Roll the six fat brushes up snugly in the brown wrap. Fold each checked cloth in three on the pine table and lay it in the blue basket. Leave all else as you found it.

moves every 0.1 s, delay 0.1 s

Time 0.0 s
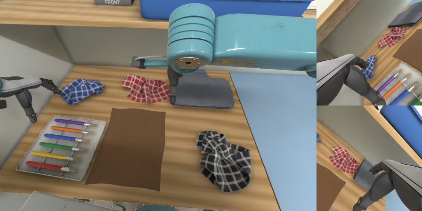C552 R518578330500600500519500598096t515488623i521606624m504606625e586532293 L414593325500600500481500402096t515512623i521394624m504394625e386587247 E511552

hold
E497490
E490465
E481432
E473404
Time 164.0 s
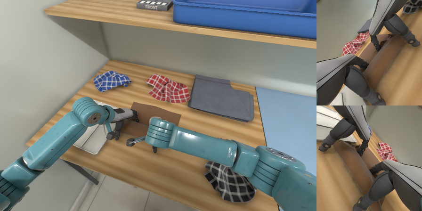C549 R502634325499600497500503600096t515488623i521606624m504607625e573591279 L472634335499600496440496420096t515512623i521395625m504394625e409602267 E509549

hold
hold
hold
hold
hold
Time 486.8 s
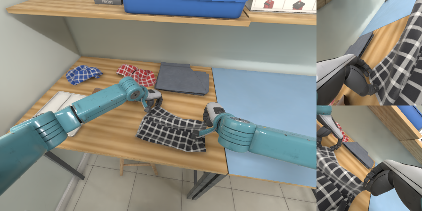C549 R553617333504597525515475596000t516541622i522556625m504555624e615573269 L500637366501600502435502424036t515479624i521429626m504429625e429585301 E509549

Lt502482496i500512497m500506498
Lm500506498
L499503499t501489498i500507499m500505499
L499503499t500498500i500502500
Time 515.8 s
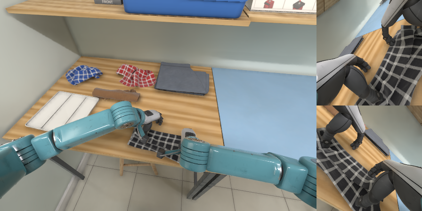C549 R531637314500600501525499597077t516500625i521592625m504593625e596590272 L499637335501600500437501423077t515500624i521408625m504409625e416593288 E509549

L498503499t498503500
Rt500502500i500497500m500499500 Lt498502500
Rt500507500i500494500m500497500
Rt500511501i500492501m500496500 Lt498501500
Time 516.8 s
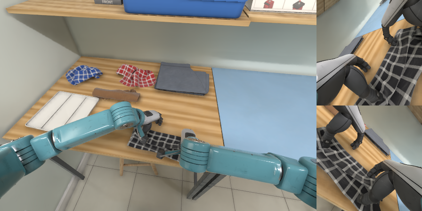C549 R530637314500600500525500597062t516507625i521582625m504586625e596590272 L499637335501600500437500423077t515500624i521408625m504408625e416593288 E509549

R501500500 L499497500t498499500
R501495501 L498491500501500500500
R500490501 L498484500
R501486499t500505500i500497500m500497500 L496482497501497500500t501496500i500506500m500505500
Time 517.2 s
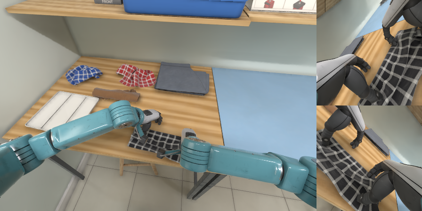C549 R531635314500600501525499597060t516509625i521582625m504585625e596589272 L498633335501600501437501423076t513499624i521408625m504408625e415592288 E509549

R502486497t500511499i500493500m500495500 L489488492500493500500t502490500i500512500m500511500
R503489497500499500500t499503500i500496500m500496500 L486494490500491499500t502489500i500513500m500512500
R502495498t499505500i500493500m500493500 L491498494t501489500i500512500m500512500
Rt500508500i500489500m500488500 Lt500490500i500512500m500512500
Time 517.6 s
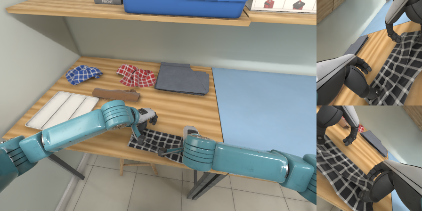C549 R532630313500600501524499597047t515515625i521576625m504580625e597588272 L494630332501600501444502417052t515488624i521422625m504421625e412592285 E509549

Rt500511500m500488500 Lt500490500i500512500m500512500
R500500500t500510500i500495500m500494500 L500500500t500490500i500505500m500505500
Rt500503500i500498500m500495500 Lt500491500i500504500m500505500
Ri500498500m500499500 Lt500498500i500503500m500502500
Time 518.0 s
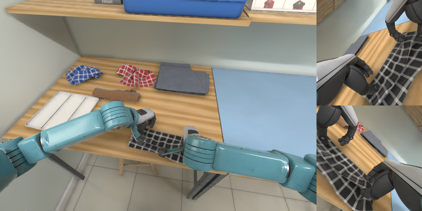C549 R532630313500600501524499597026t515526625i521566625m504568625e597588272 L494630332501600501444502417028t515475625i521433625m504432625e411592285 E509549

Rt501508498i500493498m500496499 Li500501500m500500501
Rt500501500i500499500m499500500 Lt500499500i500501500m500501500
R501500499t500506499i500498500m500498500 L498500499500498500500t501491498i500505499m500503499
R503501497500499500500t499498501i500504501m500500501 L495501497500497500500t500497500i500501500m500502500
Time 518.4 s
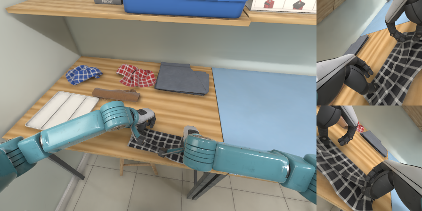C549 R532630313500600501524499597019t516530624i521563625m504566625e597588272 L493630331501600501446502416021t516472624i521436625m504434625e411592285 E509549

R506501494 L492502494500495500500t500495499i500502499m500502499
R508501492500498500500 L490502492500493500500t499502501i500497501m500499501
R509502491500498500500 L488502491500492500500m500499500
R510503490500498500500 L486502490500491500500
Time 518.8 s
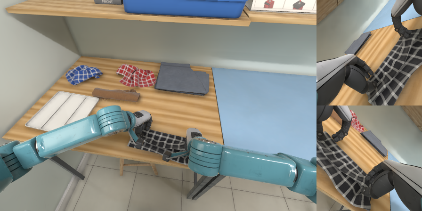C549 R535631310500600501521499598023t515528625i521566625m504566626e601588269 L489630328501600501453502412023t515472624i521434626m504434625e409593282 E509549

R511502489501498500500 L485502489500491500500
R511502489501497500500 L486503489500491500500
R510502490 L486503490500490500500
R510503490500498500500 L485502490500490501500
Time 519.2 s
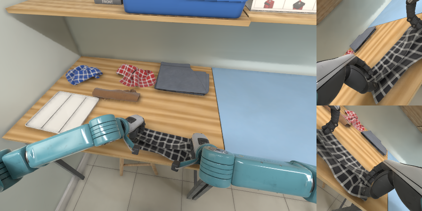C549 R539631305500600502518498598023t515528625i521566625m504566626e607587265 L483631324501600502466502406024t515473625i521434626m504434625e405594277 E509549

R509504491500498500500 L486502490500491501500
R507506493500498500500 L487504490500492500500
R505507496 L490507493500493500500
R502508498 L494510495
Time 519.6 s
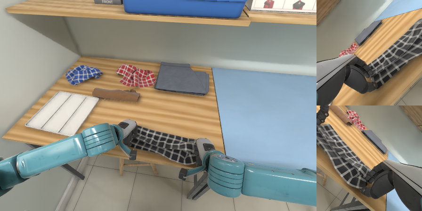C549 R543634302500600502516498599023t515528625i521566625m504566626e611587261 L477633320501600502478502402024t515473625i521434626m504434625e402595272 E509549

R501508499 L497510497500498500500
R501506499 L499508499500499500500
R500503500
hold
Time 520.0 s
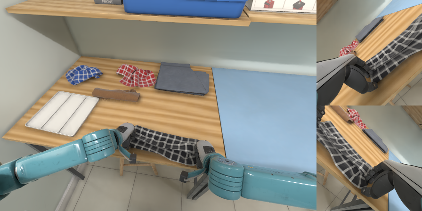C549 R543636302500600502516498599023t515528625i521566625m504566626e611588260 L477636319500600502480502402024t515473625i521434626m504434625e402595270 E509549

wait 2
L500501501
R500502500 L500503501
R500503500 L500504500
R500503500 L500504499
